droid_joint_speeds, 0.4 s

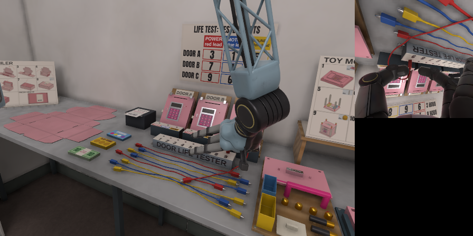R joints -25 57 -14 106 -74 -47 -57, 718 339 84, 20 66 -72, -94 34 5, 20, tips 0 -23 158, 30 123 158, 0 20 160, -30 118 163. Torso joints 590. Base. Camera 375 -188 402, 27 90 -34, 96 -27 5

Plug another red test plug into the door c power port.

[-0.31, -0.21, -0.14, 0.14, -0.54, 0.54, 0.90, 0.87, 0.000, 0.003, 0.000, 0.000, 0.000, 0.000, 0.000, 0.000, 0.000, 0.000, 0.010, -0.009, 0.000, 0.000, 0.000, 0.000]
